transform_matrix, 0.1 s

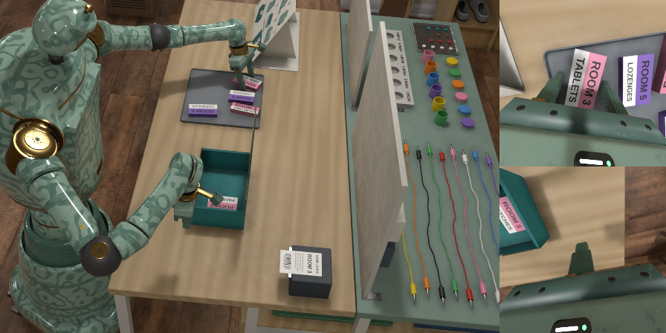R 449 -222 150, 1 0 -100, -1 -100 0, 0. L 560 580 21, 27 -11 -96, -37 -93 0, 67. Base. Camera 611 -1272 1476, 0 70 -72, 100 7 6
right matrix: 1.000 -0.009 0.006 0.449 -0.009 -1.000 -0.003 -0.222 0.006 0.003 -1.000 0.150; gripper: 0.000
left matrix: 0.890 -0.366 0.272 0.560 -0.350 -0.930 -0.108 0.580 0.293 0.001 -0.956 0.021; gripper: 0.067
base: 0.000 0.000 0.000

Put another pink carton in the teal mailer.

left matrix: 0.890 -0.367 0.271 0.559 -0.350 -0.930 -0.109 0.579 0.293 0.002 -0.956 0.021; gripper: 0.064
